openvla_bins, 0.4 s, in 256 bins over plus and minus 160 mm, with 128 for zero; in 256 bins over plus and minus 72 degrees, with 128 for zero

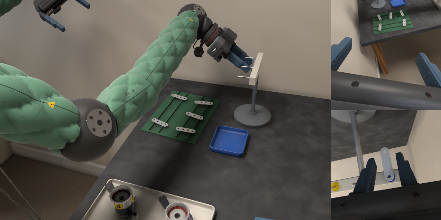R 240 -134 924, 79 61 8, 37 -57 73, 34. L -298 -308 1028, 81 58 -11, -58 73 -37, 110. Camera 606, -8 -80 -59

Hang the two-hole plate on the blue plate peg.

87 106 132 128 128 128 163 128 128 128 128 128 128 255
